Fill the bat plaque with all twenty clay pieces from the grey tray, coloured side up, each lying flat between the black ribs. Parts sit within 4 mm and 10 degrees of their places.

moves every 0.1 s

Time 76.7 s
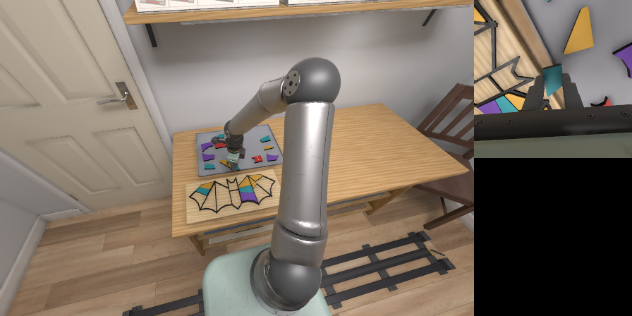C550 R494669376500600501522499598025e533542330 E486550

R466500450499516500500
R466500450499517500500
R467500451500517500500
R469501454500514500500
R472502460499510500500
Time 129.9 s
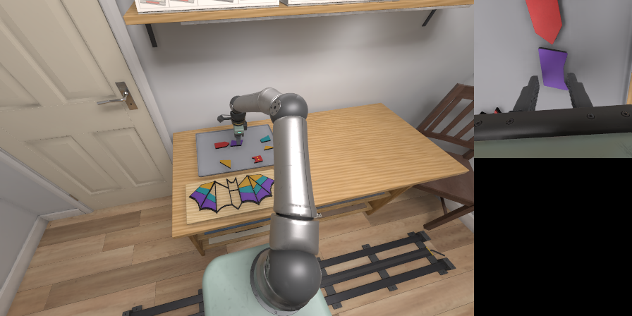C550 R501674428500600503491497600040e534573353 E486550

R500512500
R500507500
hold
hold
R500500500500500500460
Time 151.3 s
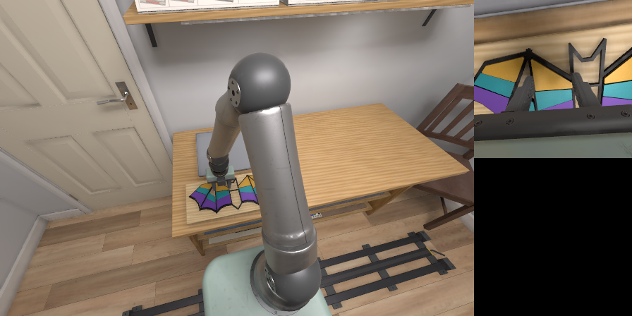C550 R482675354500600500599500516054e507537320 E486550

hold
hold
R500500500500500500510
R500500500500500500505
hold
hold
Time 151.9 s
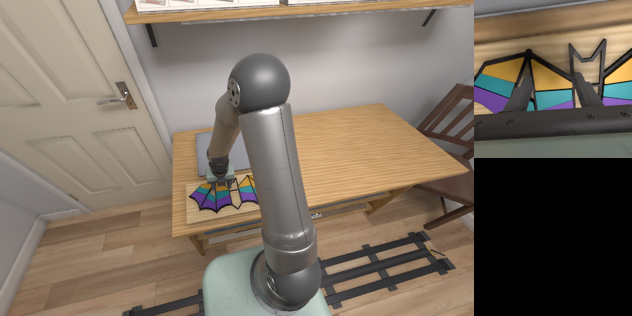C550 R482675354500600500599500516059e507537320 E486550

hold
hold
R500493500
R499486502500500500529
R499486513
R499490526501500500500
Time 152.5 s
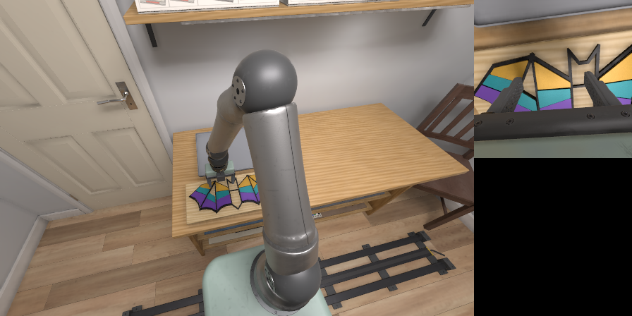C550 R481671357500600500599500516089e509535318 E486550

R498494539502499500500
R497497548502498501500
R497500555503498501500
R498500557504497501500
R497500557504497501500
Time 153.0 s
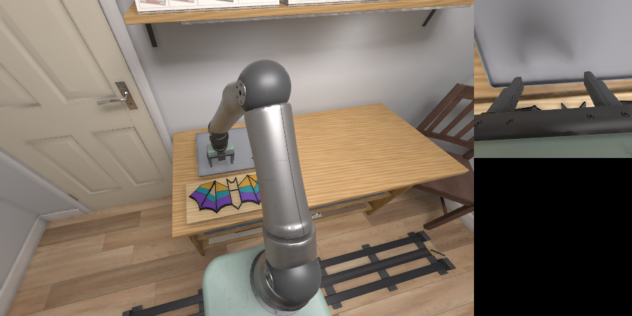C550 R480669383499600505598500519088e511542328 E486550

R497500557504498501500
R497500557504498500500
R497500556504497500500
R497502553503498501500
R498504547503499501500
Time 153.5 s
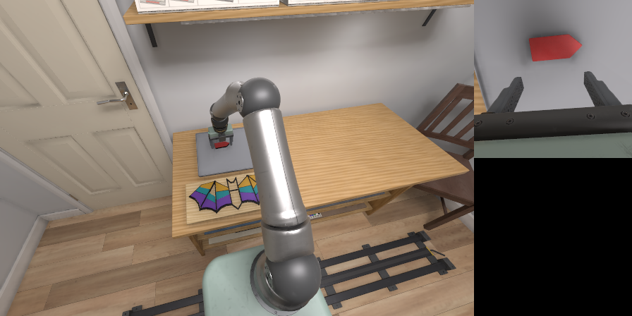C550 R479669417497599511597500524088e511557342 E486550

R499509534502499501500
R499512521
R499508510
R499503503501500500500
hold
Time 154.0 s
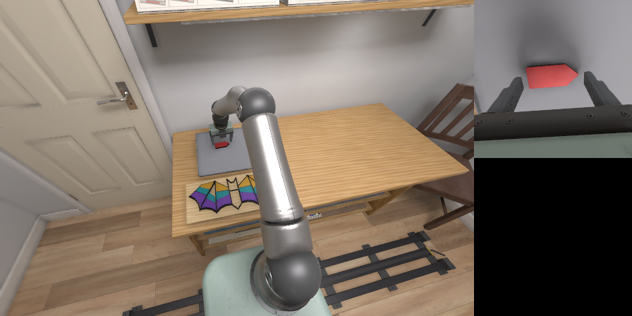C550 R479673425497599512597500525088e510566348 E486550

hold
hold
R500506500
R500512500e502507505
R500512500
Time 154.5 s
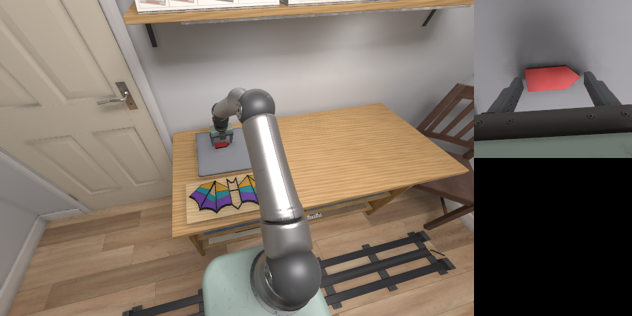C550 R479676425497599513597500525088e510567348 E486550

R500507500
R499503500
hold
hold
R500500500500499500460
R500500500500499500460
